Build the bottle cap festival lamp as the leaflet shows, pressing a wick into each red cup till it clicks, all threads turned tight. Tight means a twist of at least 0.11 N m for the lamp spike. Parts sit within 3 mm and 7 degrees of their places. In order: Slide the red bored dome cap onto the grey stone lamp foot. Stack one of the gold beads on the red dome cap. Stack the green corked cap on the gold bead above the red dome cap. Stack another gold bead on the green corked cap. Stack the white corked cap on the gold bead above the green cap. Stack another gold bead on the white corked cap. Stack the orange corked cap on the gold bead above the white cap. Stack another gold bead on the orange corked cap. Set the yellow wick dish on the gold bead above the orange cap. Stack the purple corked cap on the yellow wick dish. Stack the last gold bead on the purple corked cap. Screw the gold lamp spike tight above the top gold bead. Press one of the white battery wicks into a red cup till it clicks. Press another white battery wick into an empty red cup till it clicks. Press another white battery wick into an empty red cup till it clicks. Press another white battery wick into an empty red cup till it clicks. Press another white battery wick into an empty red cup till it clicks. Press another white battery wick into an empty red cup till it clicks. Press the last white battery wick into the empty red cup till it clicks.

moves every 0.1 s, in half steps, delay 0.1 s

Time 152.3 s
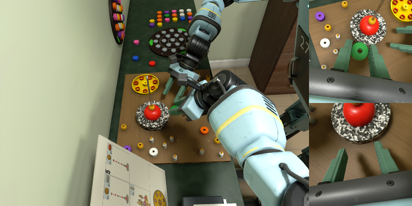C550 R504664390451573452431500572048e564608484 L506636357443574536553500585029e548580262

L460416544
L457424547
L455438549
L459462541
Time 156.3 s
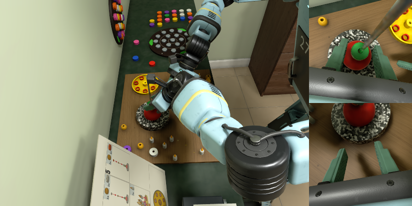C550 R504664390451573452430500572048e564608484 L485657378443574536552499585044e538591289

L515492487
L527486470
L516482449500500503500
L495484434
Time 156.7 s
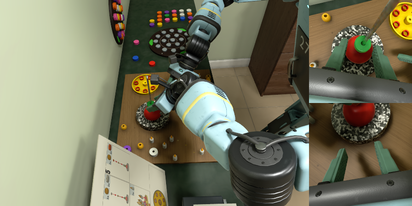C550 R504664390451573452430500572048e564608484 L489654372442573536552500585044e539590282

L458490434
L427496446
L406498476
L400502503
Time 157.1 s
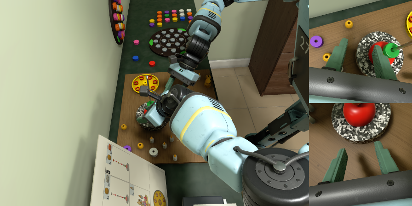C550 R504664390451573452430500572048e564608484 L478653362442573536552500585044e541587276

L413524518
L431546519
L458552515
L480544509
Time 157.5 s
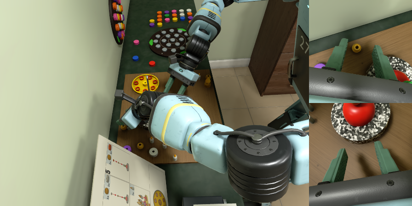C550 R504665390451573452431500572048e564608484 L460659365442573536552500585044e538590288

L494528506
L499512501
hold
hold
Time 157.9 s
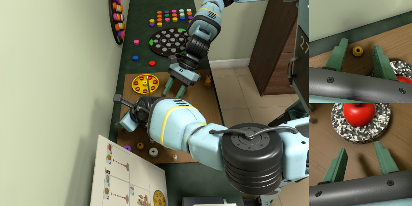C550 R504664390451573452430500572048e564608484 L459664366442573536552500585044e538594292

L497520503500502500500
L494540506
L493548507500500497500
L492540506
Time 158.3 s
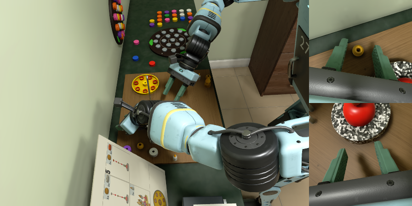C550 R504665390451573452431500572048e564608484 L458669366442573536553500585044e538597294

L494530503
L499520501
L500508500
hold
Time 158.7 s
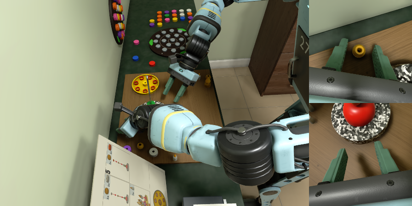C550 R504664390451573452430500572048e564608484 L457675367443574536553499585044e539601298

hold
L500502500500500500460
L500502500500500500460
L500500500500500500464
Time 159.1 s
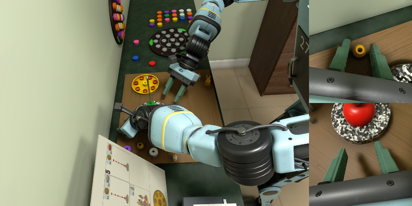C550 R504664390451573452430500572048e564608484 L457675367443574536553499585029e539602298

hold
hold
hold
L500480500
L501456499
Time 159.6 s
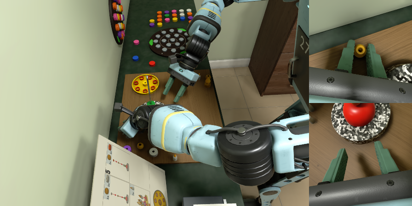C550 R504664390451573452430500572048e564608484 L457675367443574536553499585021e539602298

L503430497e493450476
L507416499e494442472
L514404497e497438463
L523408494e501440459
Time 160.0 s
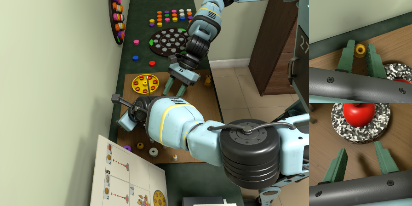C550 R504664390451573452430500572048e564608484 L458662367442573536553499585021e537592293

L531408491501500501500e505438455
L539410491
L544412501
L541412515
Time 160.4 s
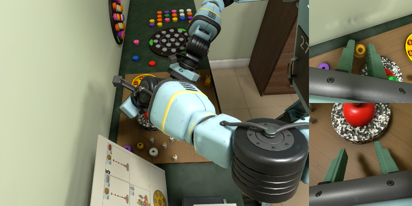C550 R504664390451573452430500572048e564608484 L464642365442573536553499585021e538580284

L532416534
L525420549
L526428553
L533440549
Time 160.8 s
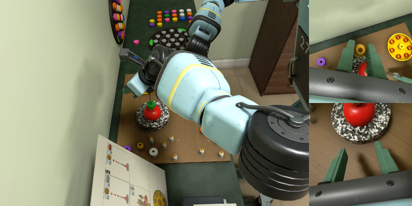C550 R504664390451573452430500572048e564608484 L472624371442573536553499585021e539569284

L537462534
L534482517
L521496504
hold
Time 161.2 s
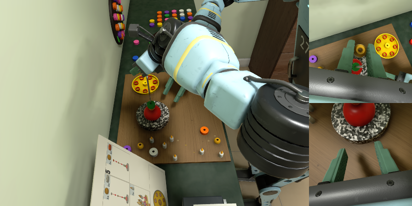C550 R504664390451573452430500572048e564608484 L479615378442573536553499585021e539564287

hold
hold
hold
L517504500e503492497
L533506501
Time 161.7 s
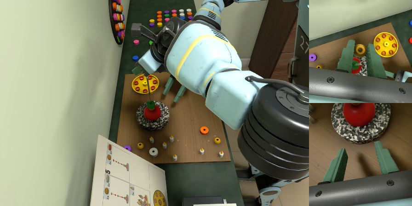C550 R504664390451573452430500572048e564608484 L480615378442573536553499585021e539564287

L527506501
L516510501
L506512500
L501512499
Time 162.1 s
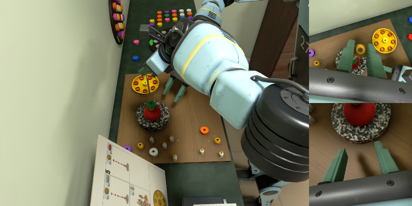C550 R504664390451573452430500572048e564608484 L485616378442573536553499585021e540563286

L500516500
L500522500
L500538500
L500556500
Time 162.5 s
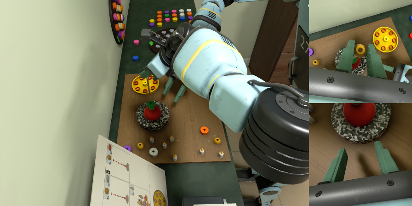C550 R504664390451573452430500572048e564608484 L485620378442573536553499585021e540565286

L500580500
L500598500
L500606500
L500598500
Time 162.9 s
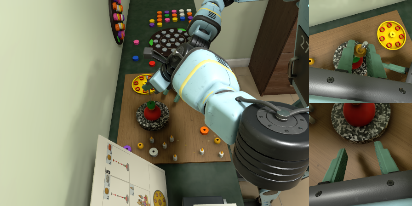C550 R504664390451573452430500572048e564608484 L485636378443573536553499585021e538575287

L499576499
L500550500500500500516
L500524500
hold
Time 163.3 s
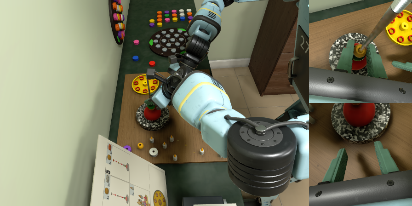C550 R504664390451573452430500572048e564608484 L485653378443573536553499585036e538586289

hold
hold
L500500500
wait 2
L515494490499496499500
L534488477497492497505e503484480
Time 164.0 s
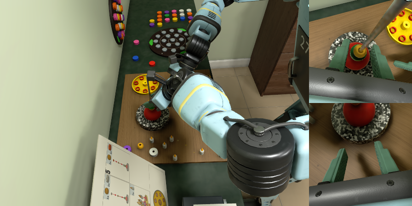C550 R504664390451573452430500572048e564608484 L485654378443573536553499585037e538586289

L553486460497488494500e505478466
R500500497 L564492445496484490500
R494498480501498499500 L567506434494482489500
R490498459504494496500 L564518426494480489500
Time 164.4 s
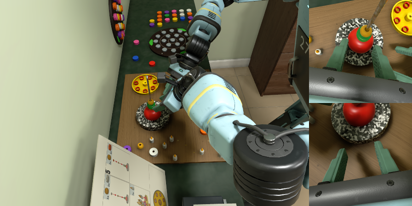C550 R504665390451573452430500572048e564608484 L496651371443577530545499589042e539583282

R489496434508488491500 L564526423496480487500
R492494414513484490500e438480423 L564524423496480487500
R500490402514482489500e437476410 L566518427496482487500
R506486400514482489500e445478404 L563516433496482487500
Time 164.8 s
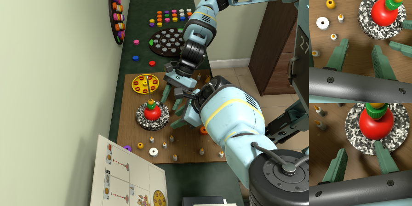C550 R502664377459578453425500566048e554606473 L509655355446582519532499595042e543584272

R503484402514482489500e452478400 L550510448497484489500
R490482404514484489500e458474394 L536506466497488492500
R469484411511486491500 L520504480
R450484420508490494500 L506502494499498499500
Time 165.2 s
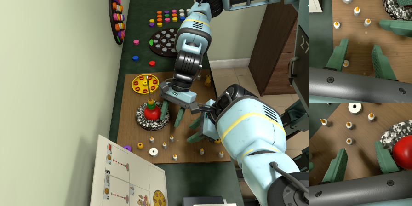C550 R502661356472586457417500556048e543601451 L521658343451586511521499598042e546584264

R440494430 L500500500
R441506440
R457520461500500500500
R476528479
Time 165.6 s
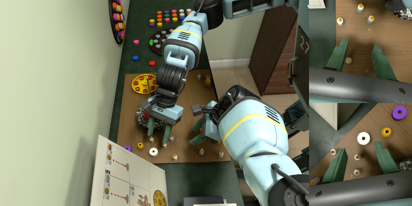C550 R490659340476588459414501552048e540600429 L521658342452587510520500598042e547584264

R490522493
hold
hold
hold
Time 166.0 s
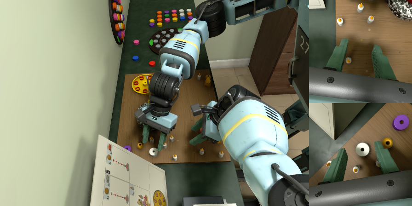C550 R487663337476588459414501552048e541602424 L521658342451587510520500598042e547584264

R499522499
R497542497500500503500
R499550496
R499542496
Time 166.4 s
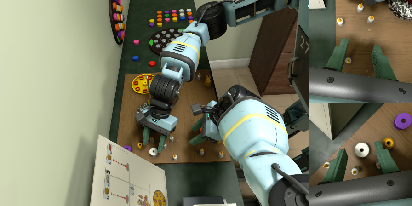C550 R487668337476588459414500552048e542604422 L521658342452587510520500598042e547584264

R499530496
R499518499
R500508500
R500504500
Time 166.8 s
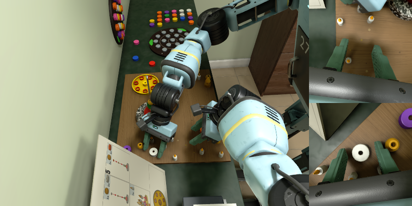C550 R486674336475588459414500552048e543608420 L521658342451587510520500598042e547584264

hold
hold
R500500500500500500460
R500500500500500500460
R500500500500500500460
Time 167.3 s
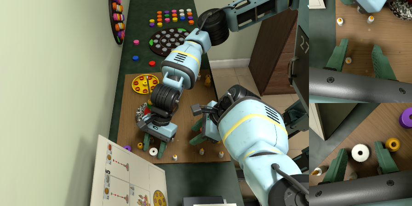C550 R486675336475588459414500552042e543608420 L521658342451587510520500598042e547584264

R500500500500500500470
hold
hold
R500478500
R500454500
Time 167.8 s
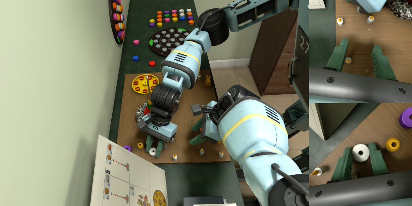C550 R486675336475588459414500552029e543608420 L521658342452587510520500598042e547584264

R497428506
R496412510 L500496500
R493402516 L497480500500496500500
R492402526 L492464500500494500500
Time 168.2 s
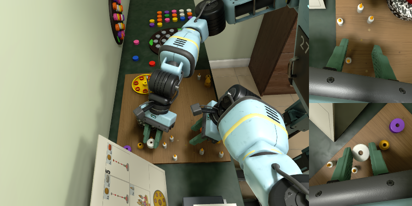C550 R486658338475588459414499552029e541601424 L521657342452587510520500598042e547584264

R485408538500500497500 L476454502501488499500
R479412550 L459458502500484497500
R478418557 L434480505500480497500
R475420560 L417504505499480499500
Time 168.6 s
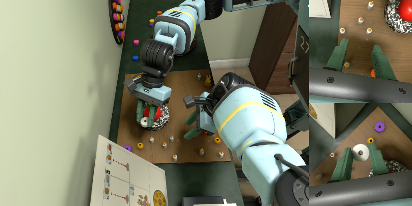C550 R482639346476588459414500552029e539591432 L515649342452587506510499599042e546579265

R474420561 L407520504500480500500
R477420561 L405524505501482499500
R487428562 L404524507501480499500e481512548
R498440562 L407526507500480500500
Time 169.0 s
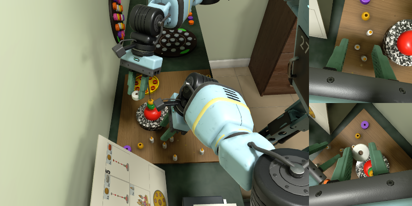C550 R477622359476588459414500552029e539582441 L495653344453588499495499600042e542582272

R509460554 L414536505500480500500
R517484539 L429544504501482499500
R514496520 L452544501500484500500
L476536499500488500500
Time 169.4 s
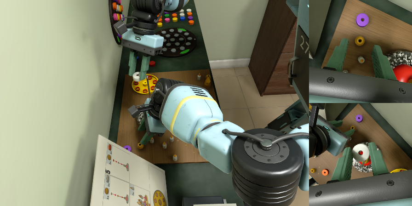C550 R480614370476588459414500552029e541578452 L477662345455589491480499598042e538588286

L491522497
L499508499
hold
hold
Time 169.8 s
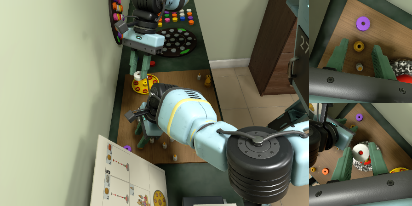C550 R480614370476588460414500552029e541578452 L476664345455589490477499597042e538590287

R507502510 L497520500
R517504517500502500500 L494540500
R520504522 L493548501497500500500
R520502520 L493540501
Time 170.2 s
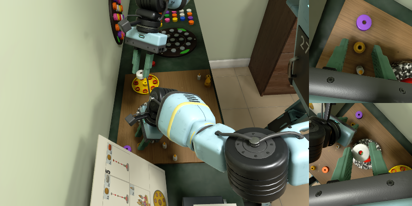C550 R483615373475588460415500553029e542579456 L475671345455589490477500597042e538594290

R516504515 L497530500
R511508511 L499520499
R506510506
R501512501 L500504500
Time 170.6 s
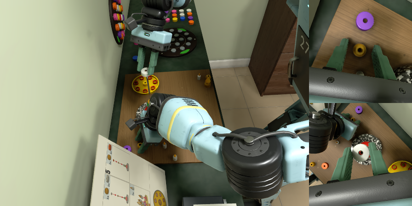C550 R485616375475588460415500552029e543579459 L474676345455589489477500597042e538597291

R500516500
R500522500e501504504 L500502500500498500460
R500536500 L500500500500500500460
R500548500 L500500500500500500463
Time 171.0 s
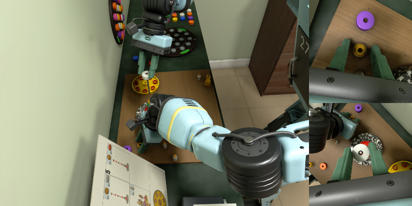C550 R485620375475588460415500552029e543581460 L474676345455589489476500597030e538597292

R500572500
R500588500
R500592500 L500500500
R500582500
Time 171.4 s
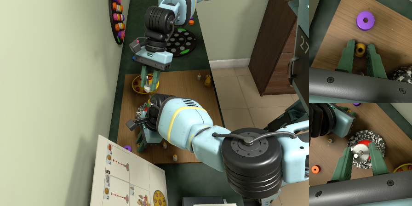C550 R485636375476588460415500552029e544588460 L474676345455589489477500597021e538597291

R500564500
R500542500500500500515
R501522501
hold
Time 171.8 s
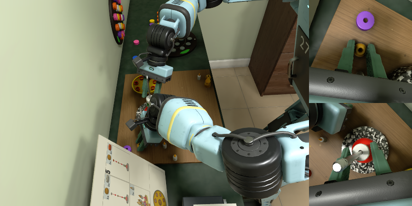C550 R485648375476588460415501552042e545595460 L474676345455589489477500597021e538597291

hold
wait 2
R511492514499498501500 L500476500e497480494
R529488528497496503504 L501450501e497464489
R550486529493492504500 L506420506e497452486
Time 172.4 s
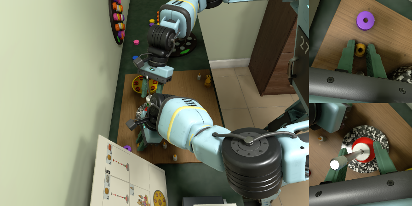C550 R486648376476588459415500552044e545595461 L474674345455588489477500597021e538596291

R570494518490490504500 L509404511e497446486
R582508491489488506500 L513396515501500499500e497442489
R589518464490486504500 L517396522
R587520448490486504500 L523398528
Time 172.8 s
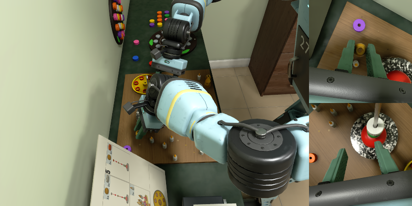C550 R500647380475584452411500546048e552597473 L476655347455589489477500597021e538585288

R587524445490488504500e507526499 L530404535
R587526445489488506500e507530496 L534406545
R586526447487488504500e506536491 L539410552
R580536450489488503500 L547422557
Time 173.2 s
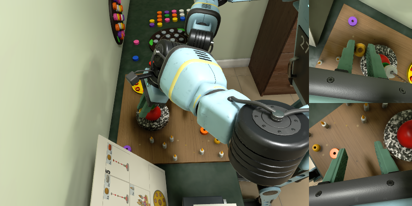C550 R519652368477579444407499538048e553602473 L482634354455589490477500597021e538573290

R567542454489488503500 L550430563
R543540467490490504500 L545444569
R521538481493492501500 L533460569e503472554
R507522493 L505478552
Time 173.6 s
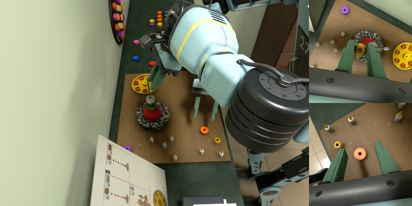C550 R533661359480573435404500529048e556614470 L493618369455589489477500597021e538564302

L482492533
R500502500500500500500 L482502513501502499500
hold
L499500499501500501500
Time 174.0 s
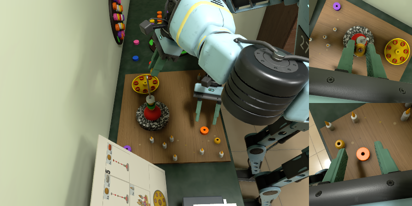C550 R534663358481573434404500528048e556614470 L491616375455589489477500597021e538564307

L500500500
hold
R499504499 L496500501
R499520496 L482502504
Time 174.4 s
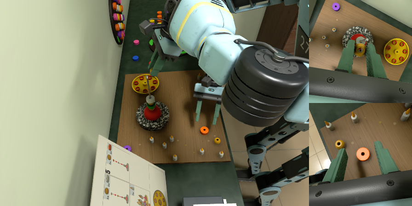C550 R534663358481573434404500528048e556614470 L491616375455589490477499597021e538564307

R499538493 L466504509
R499546493 L469508509
R499544493 L483508506499500501500
R500532494 L493508501
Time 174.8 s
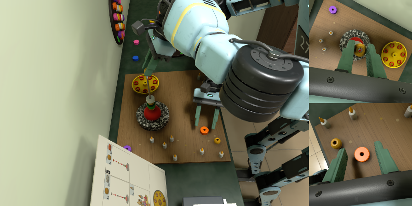C550 R533670357481573434404500528048e558619468 L485617377455589490477500597021e537566310

R500518497 L499510501
R500508500 L500516500
R500504500 L500522500
L500532500
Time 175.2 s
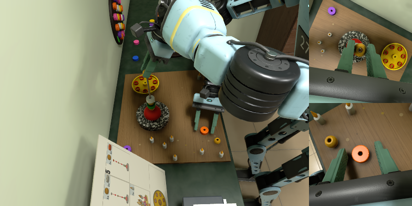C550 R533674356481573434404500528048e558621467 L485619377455588489477500597021e537567311

R500500500500500500460 L500544500
R500500500500500500460 L500564500
R500500500500500500460 L500580500e496538504
Re494492500 L499582499e497536506
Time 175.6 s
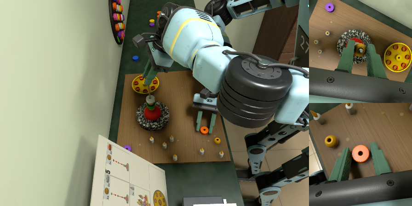C550 R533674356481573434404500528030e558621467 L485629377455588489477500597021e537572311

L497572500
L499556499
L499538499500500500516
L500518500
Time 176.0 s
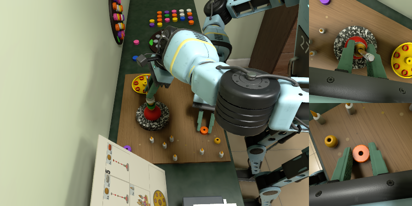C550 R533674356481573434404500528029e558620467 L485645377455589490477500597021e536580312

hold
L500500500
hold
hold
R506492520 L520494503499498501500
